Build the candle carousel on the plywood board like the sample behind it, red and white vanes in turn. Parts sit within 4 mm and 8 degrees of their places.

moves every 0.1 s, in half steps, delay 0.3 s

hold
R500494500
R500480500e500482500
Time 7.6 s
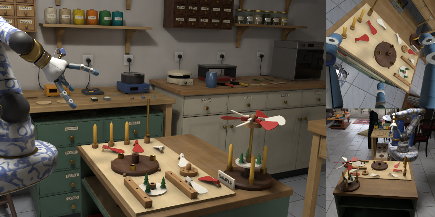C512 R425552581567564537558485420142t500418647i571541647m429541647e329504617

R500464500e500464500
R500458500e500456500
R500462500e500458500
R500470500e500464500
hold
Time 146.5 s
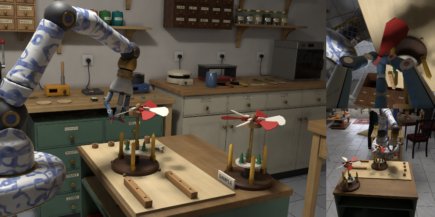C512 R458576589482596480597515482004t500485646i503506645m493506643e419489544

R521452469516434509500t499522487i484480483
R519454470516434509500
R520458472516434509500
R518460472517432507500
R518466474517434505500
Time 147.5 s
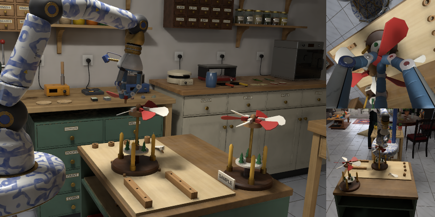C512 R468554574485598491544515588004t500485646i504505645m493506643e413484531

R515510482511450502500t500521488i478484481
R508524493506476500500
R502526499
Rt500516492i485487488m512491492
Rt500515492i486488488m512492492
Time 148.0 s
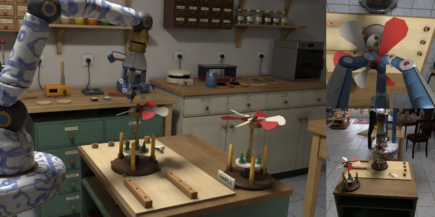C512 R472555569486599495499505600004t500486646i503506645m493506644e413484529

hold
hold
R500500500
R500502500
R500506500501500497500
R500508500505500496500
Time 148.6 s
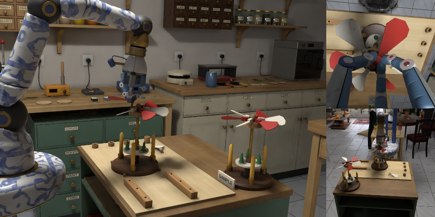C512 R472557569487599495499505600004t500485646i503506645m493506644e413484529

R500508500
R500510500
R501510502
R500510500
R500510500500502500500
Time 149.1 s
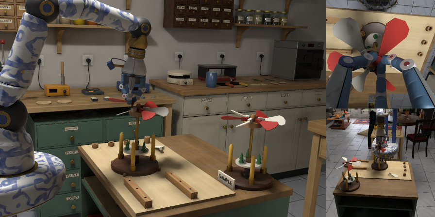C512 R472559569488599497499503600004t500485646i503506645m493506644e412484528

R500510500
R498510501500502500500
R498510501500504500500
R499508503
R501506502500502500500
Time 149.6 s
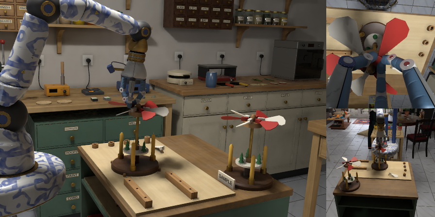C512 R472562570488599497500503600004t500485646i503506645m493506644e413484528

hold
hold
hold
Rt500508496i492494494m506496496
Rt500501500i499500500m501500500
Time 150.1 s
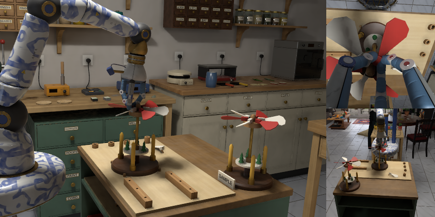C512 R471563570488599497502503600004t500485646i503506645m493506644e413484528

Rt500499500i501500500m499500500
Rt500499500i501500500m499500500
Rt500498499i502500499m498500499
Rt500498499i502501499m498501499
Rt500497500i502501500m499501500
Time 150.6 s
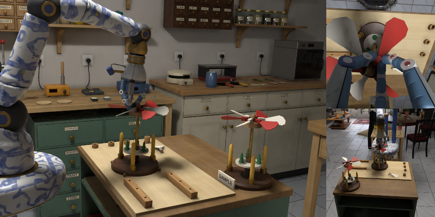C512 R472563570488599497502503600009t500483647i505507646m491507645e413484528

Rt500498500
R497500499t500498500i508503501m496502502
R497498497t500501500i509503501m495502502
R495492498t500501500i508502501m495501502
R495486498m496501501
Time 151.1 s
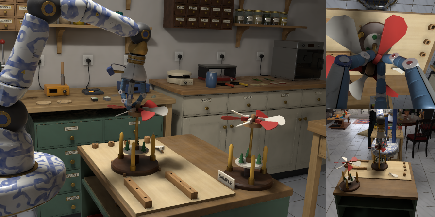C512 R471563570488599497502503600014t500480646i507508645m489508644e413484528

R497488499i503500500
hold
R500498500
hold
hold
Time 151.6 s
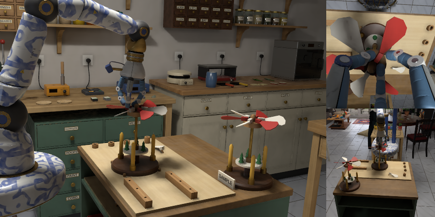C512 R471561569488599497502503600023t500480646i517510646m483510646e411484528

R497484499
R495470504499504498500t500498500i501501500m498501500
R485482535494520489500
R475506566487538481500t500497500i503501500m497501500
R474536588485550476500
R482558592485556471500t500498500i502501500m498501500
